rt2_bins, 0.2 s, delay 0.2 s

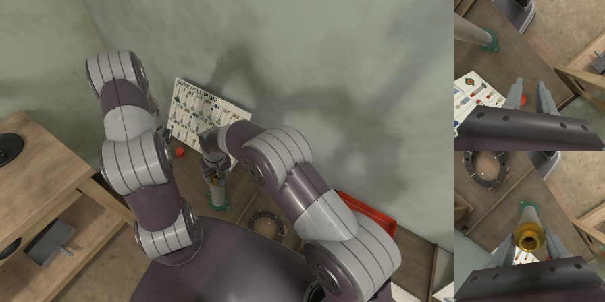R 308 208 251, 0 0 -100, -76 65 0, 59. L 307 437 248, -14 -7 -99, -42 91 -1, 29. Base. Head 24 56. Camera 6 33 936, 51 23 -83, 41 -91 0

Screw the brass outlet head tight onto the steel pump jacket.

0 128 128 128 129 127 49 109 128 128 128 128 128 128 175 128 128 128 128 128
